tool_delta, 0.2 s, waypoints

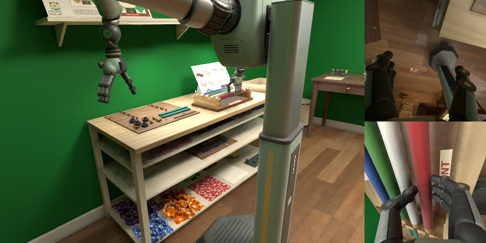R 350 415 1722, -24 94 23, 64 33 -70, 25, tips 0 -23 144, 23 20 146, 0 20 146, -23 20 146. L -267 209 935, 0 100 0, 63 0 78, 126, tips 0 76 145, 23 -74 147, 0 -74 147, -23 -74 147. Base. Camera 503, -2 34 94, 100 5 0

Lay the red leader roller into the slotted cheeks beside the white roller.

R500502503501501500485t500504499i500498500m500498500r500498500 L500500500500500500500 B499500500
